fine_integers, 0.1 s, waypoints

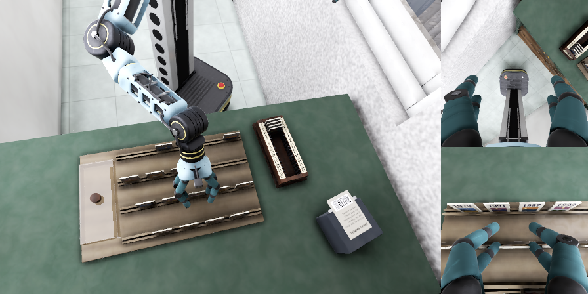R 480 -644 65, 41 -41 -82, -71 -71 0, 45, tips 19 -31 131, 19 30 131, -19 32 131, -19 -32 131. L 494 -4 336, 0 0 -100, 0 -100 0, 112, tips 19 66 131, 19 -66 131, -19 -66 131, -19 66 131. Base. Camera 556 -771 759, -14 38 -92, 84 54 10
47985,-64405,6541,25830,-10668,8135,4547,1858,-3121,13117,1857,3046,13090,-1857,3198,13109,-1857,-3217,13122,49401,-401,33566,-31396,0,41,11170,1857,6610,13104,1857,-6607,13105,-1857,-6608,13104,-1857,6614,13102,0,0,0

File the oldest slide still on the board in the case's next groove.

48108,-64249,10416,25863,-10583,8060,4578,1858,-3122,13191,1857,3039,13087,-1857,3077,13089,-1857,-2911,13125,49371,-453,33575,-31406,0,23,11170,1857,6610,13104,1857,-6607,13105,-1857,-6607,13104,-1857,6614,13101,9,15,2
